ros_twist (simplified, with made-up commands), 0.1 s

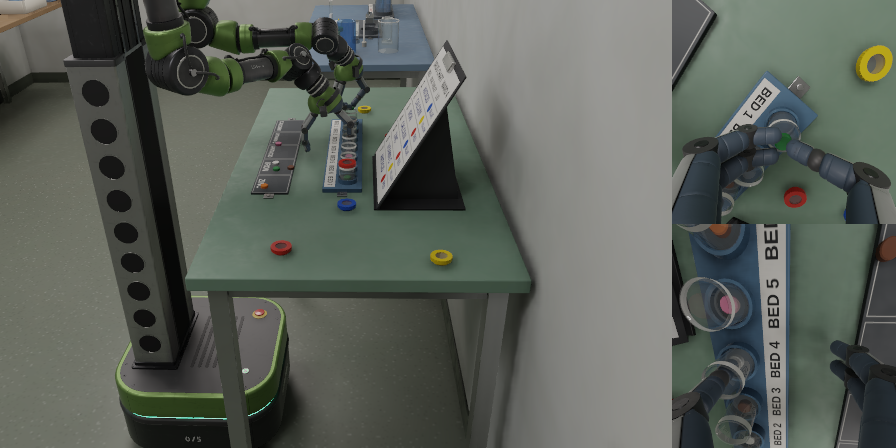R 399 75 34, 6 1 -100, -99 -9 -6, 100, tips 0 -59 146, 12 58 147, -12 58 147. L 454 280 62, 5 3 -100, 81 58 6, 5, tips 0 11 129, 12 -11 131, -12 -12 131. Base. Camera 500 -1462 655, -5 87 -49, 100 4 -2

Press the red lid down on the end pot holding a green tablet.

right_twist: {linear: {x: -0.017, y: 0.004, z: 0.001}, angular: {x: 0.00, y: 0.00, z: 0.00}}
right_gripper: {position: 0.100}
right_thumb: {thumb_x: 0.000, thumb_y: 0.000, thumb_z: 0.000}
right_index: {index_x: 0.000, index_y: 0.000, index_z: 0.000}
right_middle: {middle_x: 0.000, middle_y: 0.000, middle_z: 0.000}
left_twist: {linear: {x: 0.000, y: 0.000, z: 0.000}, angular: {x: 0.00, y: 0.00, z: 0.00}}
left_gripper: {position: 0.000}
left_thumb: {thumb_x: 0.000, thumb_y: 0.000, thumb_z: 0.000}
left_index: {index_x: 0.000, index_y: 0.000, index_z: 0.000}
left_middle: {middle_x: 0.000, middle_y: 0.000, middle_z: 0.000}
cmd_vel: {linear: {x: 0.000, y: 0.000}, angular: {z: 0.00}}
